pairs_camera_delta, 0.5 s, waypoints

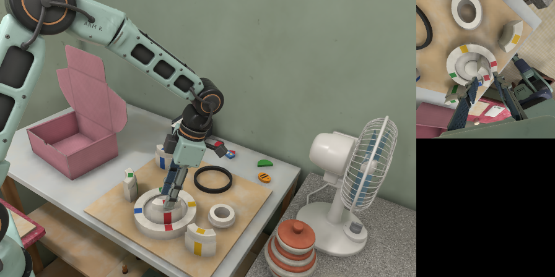R -100 142 856, -34 84 43, 22 52 -83, 43. Camera 711, 5 -84 -54

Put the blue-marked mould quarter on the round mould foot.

position x=-20 y=-111 z=+153 rotation rx=-0.1 ry=+26.9 rz=+19.4
